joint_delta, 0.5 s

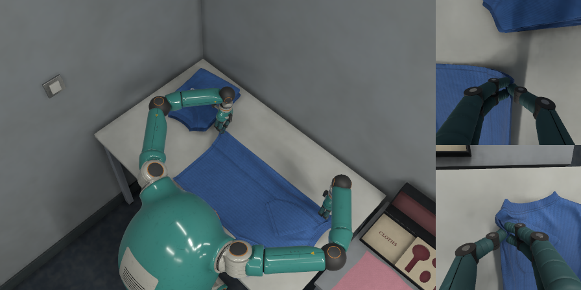R joints 101 73 -70 86 98 -94 -144, 546 -312 101, -11 -1 -99, -99 0 11, 0, tips 0 -11 143, 12 1 147, -12 3 146. L joints 102 73 -71 86 -81 93 36, 548 309 102, -10 0 -99, 99 0 -10, 0, tips 0 6 145, 12 -5 146, -12 -5 146. Torso joints 393. Base. Camera -325 -559 1801, 39 40 -83, 72 -70 0

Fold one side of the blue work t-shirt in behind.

R498475495457498493479501t500526484i500475485m500479487 L497475495459499506481500t500470480i500522487m500524487 B500500500
